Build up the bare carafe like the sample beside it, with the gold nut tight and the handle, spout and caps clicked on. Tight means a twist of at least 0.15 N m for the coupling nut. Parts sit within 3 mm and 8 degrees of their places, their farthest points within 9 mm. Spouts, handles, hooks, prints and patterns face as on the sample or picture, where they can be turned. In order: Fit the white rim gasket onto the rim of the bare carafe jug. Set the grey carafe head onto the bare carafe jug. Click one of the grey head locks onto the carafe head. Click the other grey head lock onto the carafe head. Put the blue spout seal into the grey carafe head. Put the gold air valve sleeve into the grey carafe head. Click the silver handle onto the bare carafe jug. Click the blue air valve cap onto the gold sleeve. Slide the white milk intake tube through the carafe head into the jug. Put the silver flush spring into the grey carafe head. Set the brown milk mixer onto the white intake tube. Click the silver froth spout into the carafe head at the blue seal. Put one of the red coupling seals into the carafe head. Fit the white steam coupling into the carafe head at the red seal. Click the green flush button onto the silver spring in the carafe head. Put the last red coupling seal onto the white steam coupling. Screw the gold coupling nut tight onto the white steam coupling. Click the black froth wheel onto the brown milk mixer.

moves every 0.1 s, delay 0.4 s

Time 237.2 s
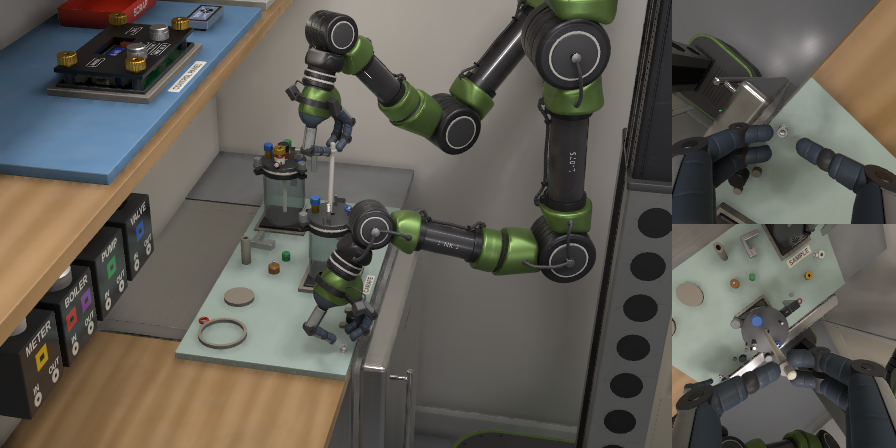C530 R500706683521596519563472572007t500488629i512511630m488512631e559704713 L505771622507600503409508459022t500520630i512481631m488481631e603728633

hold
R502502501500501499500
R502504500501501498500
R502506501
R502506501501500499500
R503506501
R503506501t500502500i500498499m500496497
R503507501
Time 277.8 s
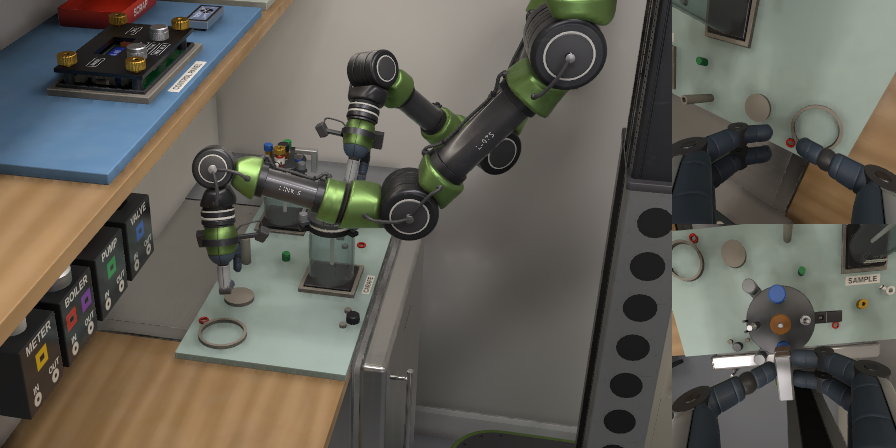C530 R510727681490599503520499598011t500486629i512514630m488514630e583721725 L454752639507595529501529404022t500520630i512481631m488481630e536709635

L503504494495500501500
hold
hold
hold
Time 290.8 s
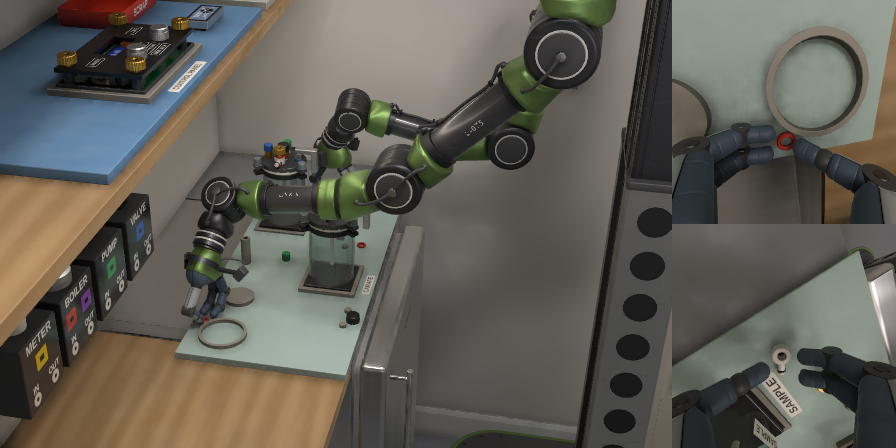C530 R503771755512599491579485441026t500478629i512521631m488521630e596726742 L439778646494599487461485409016t500517628i512484630m488484630e531703648

Li500497503
Lt500497501i500502502m500502502
Li500504501m500504501
hold
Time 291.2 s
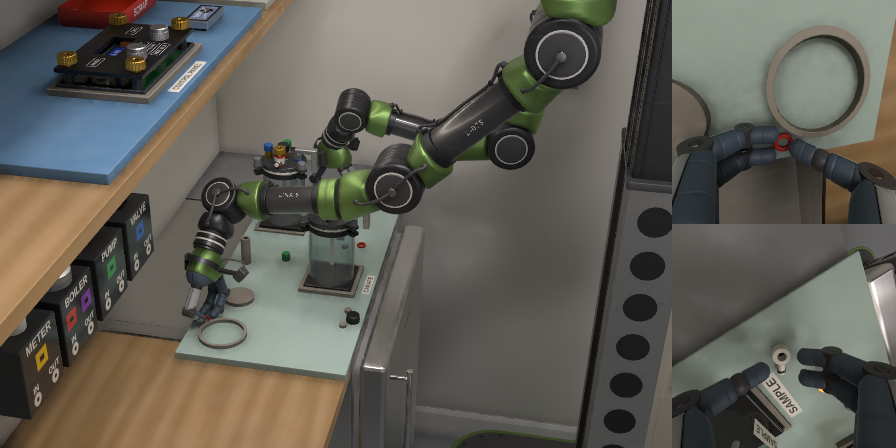C530 R503771755512599491579485441026t500478629i512521631m488521630e596726742 L439779646494599487461485409011t500514628i512486629m488486629e531703649

Lt500495500i500505500m500505500
L501501499t500499500i500501500m500501500
Lt500498498i500502499m500501499
Lt500497497m500502498
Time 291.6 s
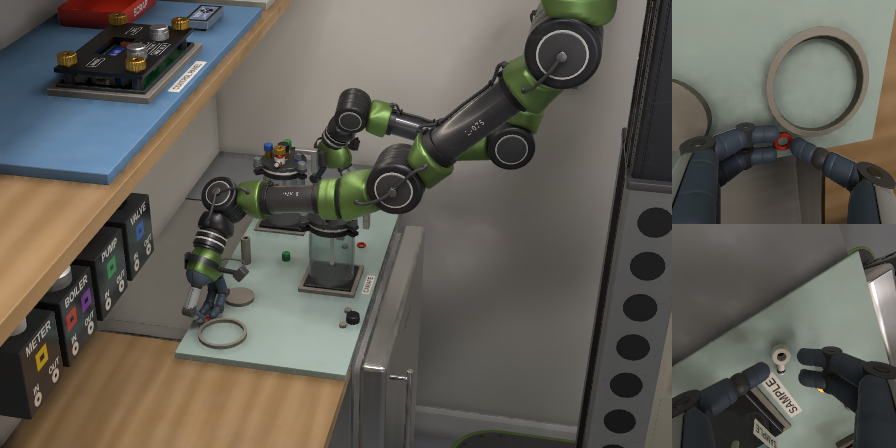C530 R503771755512599491579485441026t500478629i512521631m488521630e596726742 L439778646494599487461485409009t500514629i512488631m488487630e531703648

L501500499t500497498
L501499499t500498499
L501498499t500498499i500503499
L501496499
L502494499t500497499m500503499
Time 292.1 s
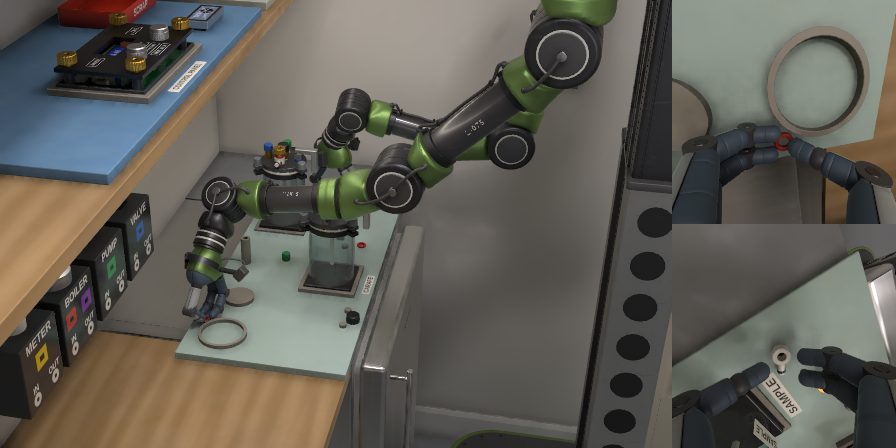C530 R503771755512599491579485441026t500478629i512521631m488521630e596726742 L439778646494599487461485409007t500512628i512488630m488488630e531703649

L502493500
hold
hold
L501498500
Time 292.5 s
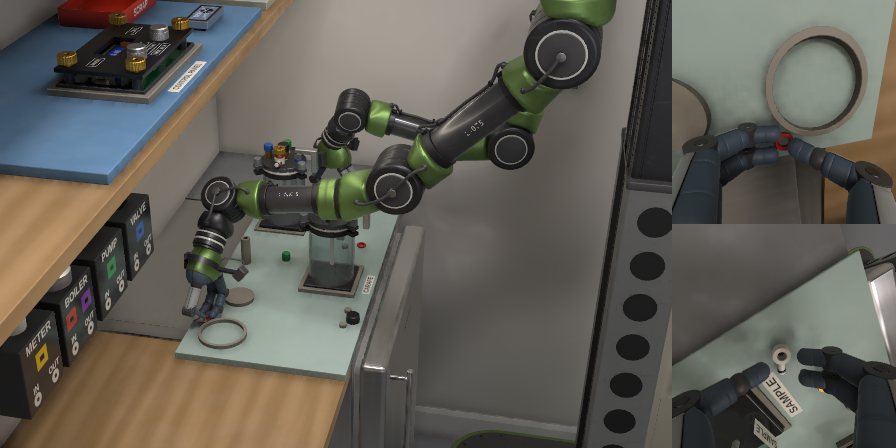C530 R503771755512599491579485441026t500478629i512521631m488521630e596726742 L439778646494599487461485409006t500512628i512489631m488488630e531703648

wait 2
L503489501500502500500
L507478503500504500500m500502499
L517467507500510500500
L528461512501516499500
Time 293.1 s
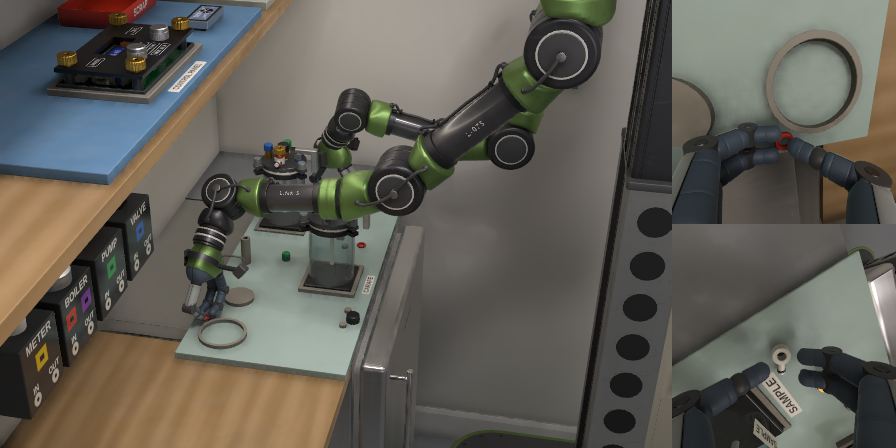C530 R503771755512599491579485441026t500478629i512521631m488521630e596726742 L439777646494599487461485409006t500512629i512489631m488488630e531704648

L536458516501521499500i500502499
L540458517501524499500
L542459518501525499500
L542460518501525499500t500498499
